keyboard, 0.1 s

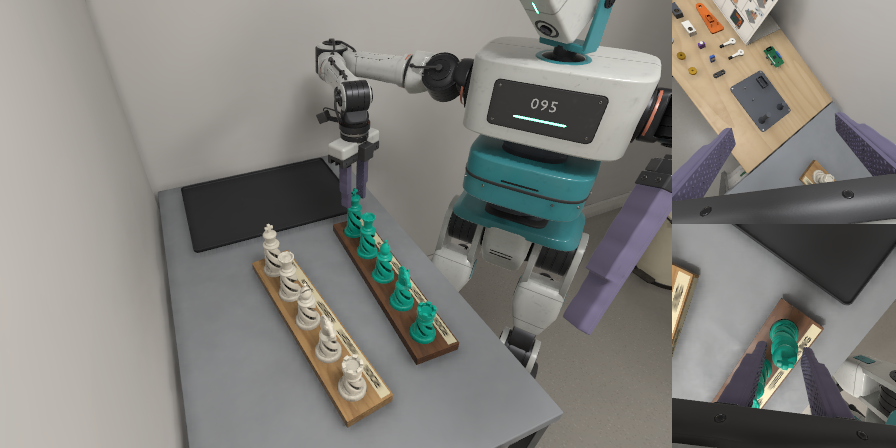R 36 573 835, 0 100 0, 67 0 74, 45. L 256 285 199, -42 82 -38, -91 -40 14, 128. Camera 1506, -1 62 79, 100 1 0

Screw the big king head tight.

R> r18 s7 q2
